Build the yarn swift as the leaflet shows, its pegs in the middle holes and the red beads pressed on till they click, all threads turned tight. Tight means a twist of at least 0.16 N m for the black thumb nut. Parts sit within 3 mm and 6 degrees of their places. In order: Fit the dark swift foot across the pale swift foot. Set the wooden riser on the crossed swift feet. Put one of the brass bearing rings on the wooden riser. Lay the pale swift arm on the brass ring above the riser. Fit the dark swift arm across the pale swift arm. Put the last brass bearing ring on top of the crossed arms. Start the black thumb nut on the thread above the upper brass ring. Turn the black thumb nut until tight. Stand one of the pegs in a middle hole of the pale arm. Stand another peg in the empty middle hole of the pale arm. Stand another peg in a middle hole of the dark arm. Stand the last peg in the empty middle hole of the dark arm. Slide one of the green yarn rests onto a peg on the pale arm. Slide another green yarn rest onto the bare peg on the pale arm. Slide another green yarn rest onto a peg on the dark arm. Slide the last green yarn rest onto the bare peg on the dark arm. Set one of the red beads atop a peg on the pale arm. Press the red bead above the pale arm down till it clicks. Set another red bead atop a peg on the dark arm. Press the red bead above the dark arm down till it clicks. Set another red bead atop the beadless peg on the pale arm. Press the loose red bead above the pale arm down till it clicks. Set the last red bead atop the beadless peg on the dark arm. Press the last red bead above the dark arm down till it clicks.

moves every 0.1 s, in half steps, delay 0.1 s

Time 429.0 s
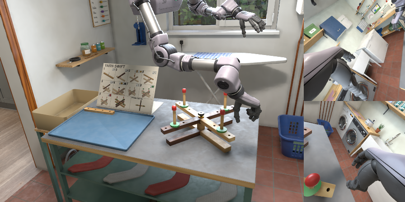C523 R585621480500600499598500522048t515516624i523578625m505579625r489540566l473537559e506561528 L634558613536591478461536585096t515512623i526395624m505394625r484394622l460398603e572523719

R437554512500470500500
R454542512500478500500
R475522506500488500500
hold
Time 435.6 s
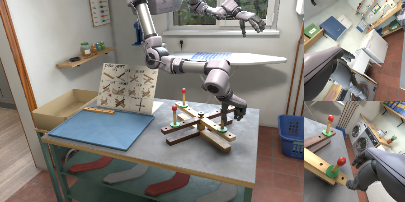C523 R572621484500600499588500547048t515515624i523579626m505578626r489540566l473537559e496563527 L634558613536591478461536585096t515512623i526395624m505394625r484394622l460398603e572523719

R531408460
R546434440
R553456433
R546468442
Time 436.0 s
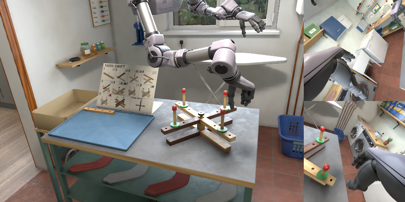C523 R578602477500600499588500547048t515515624i523579626m505578626r489540566l473537559e502559520 L634558614536591478461536585096t515512623i526395624m505394625r484394622l460398603e572523719

R528482463
hold
hold
hold
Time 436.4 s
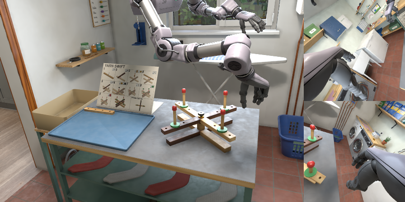C523 R585598468500600500588500547048t515515624i523579626m505578626r489540566l473537559e510552513 L634558613536591478461536585096t515512623i526395624m505394625r484394622l460398603e572523719

R500500500
hold
hold
hold
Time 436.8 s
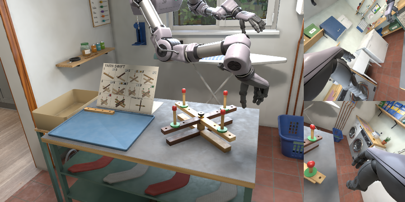C523 R584598468500600500588500547048t515515624i523579626m505578626r489540566l473537559e510552513 L634558613536591478461536585096t515512623i526395624m505394625r484394622l460398603e572523719

hold
hold
hold
hold
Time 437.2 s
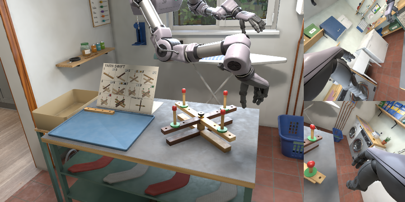C523 R584598468500600500588500547048t515515624i523579626m505578626r489540566l473537559e510552513 L634558613536591478461536585096t515512623i526395624m505394625r484394622l460398603e572523719

done
